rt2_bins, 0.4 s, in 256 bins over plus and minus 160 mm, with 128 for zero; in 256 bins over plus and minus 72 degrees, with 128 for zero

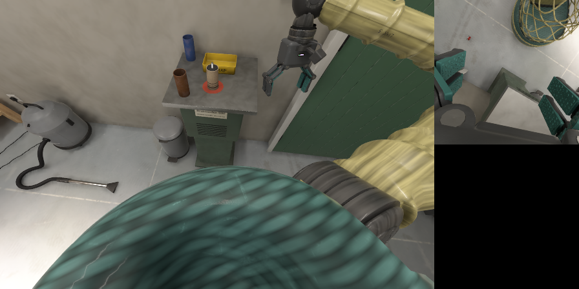R 409 -396 1045, -22 7 -97, 25 97 1, 112. Base. Head -23 60. Camera 112 -27 1411, 46 -19 -87, -39 -92 0

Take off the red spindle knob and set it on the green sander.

0 116 97 121 127 126 119 0 128 128 128 128 128
